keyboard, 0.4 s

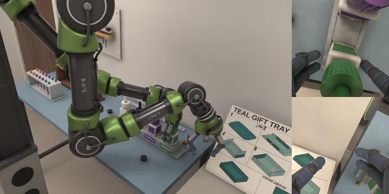R 222 601 659, 0 100 0, -97 0 22, 51, tips 0 -35 146, 12 33 146, -12 34 146. L 138 718 893, 1 100 0, 54 -1 84, 67, tips 0 43 145, 12 -42 146, -12 -41 146. Base. Camera 804, 1 50 86, 100 -3 0

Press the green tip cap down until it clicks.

R> d2 f1 w1 L> d4 r28 w1
